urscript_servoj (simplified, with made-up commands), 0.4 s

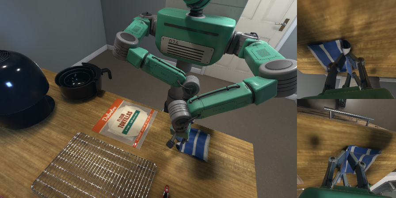R joints 93 -6 73 90 -101 -64 102, 423 147 30, 19 19 -96, 0 98 19, 5. L joints 100 16 61 81 -72 -80 -119, 520 148 30, -19 18 -96, 2 -98 -19, 4. Torso joints 387. Base. Camera 931 137 634, -67 -27 -69, -43 90 6
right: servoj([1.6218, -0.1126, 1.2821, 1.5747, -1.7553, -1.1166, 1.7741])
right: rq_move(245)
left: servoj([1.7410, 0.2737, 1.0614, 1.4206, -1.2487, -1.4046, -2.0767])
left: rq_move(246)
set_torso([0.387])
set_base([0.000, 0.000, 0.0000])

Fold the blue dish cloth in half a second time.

right: servoj([1.6219, -0.1432, 1.2848, 1.5422, -1.7422, -1.1181, 1.7679])
right: rq_move(255)
left: servoj([1.7486, 0.2967, 1.0532, 1.4366, -1.2516, -1.3993, -2.0853])
left: rq_move(255)
set_base([0.000, -0.010, 0.0000])
